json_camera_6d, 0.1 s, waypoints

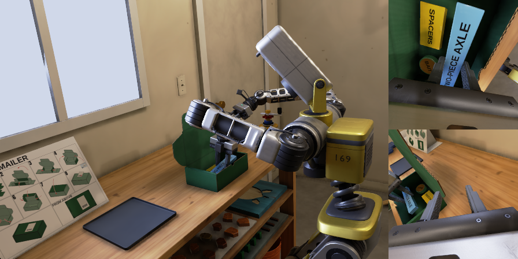R 160 -41 1604, -82 57 -9, -27 -24 93, 50. L 119 151 1399, -5 92 38, 79 27 -55, 34. Base. Camera 622, -10 -95 -29
{"right": {"position": [0.160, -0.041, 1.604], "rotation": [-0.507, -0.786, -0.354, -0.272, -0.244, 0.931], "gripper": 0.050}, "left": {"position": [0.119, 0.151, 1.399], "rotation": [0.607, -0.277, 0.745, 0.793, 0.267, -0.547], "gripper": 0.034}, "base": [0.000, 0.000, 0.000]}

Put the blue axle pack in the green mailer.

{"right": {"position": [0.142, -0.032, 1.616], "rotation": [-0.488, -0.831, -0.268, -0.061, -0.274, 0.960], "gripper": 0.050}, "left": {"position": [0.123, 0.192, 1.411], "rotation": [0.609, -0.280, 0.743, 0.792, 0.269, -0.548], "gripper": 0.033}, "base": [0.000, 0.000, 0.001]}
